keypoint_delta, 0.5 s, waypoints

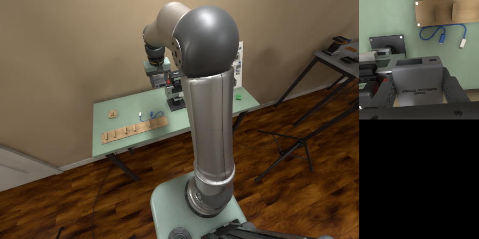R -102 434 548, -4 100 8, -94 -1 -35, 58. Base. Camera 665, 0 81 59, 100 0 0

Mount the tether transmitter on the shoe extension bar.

R497503506490499497509499504 B500500500
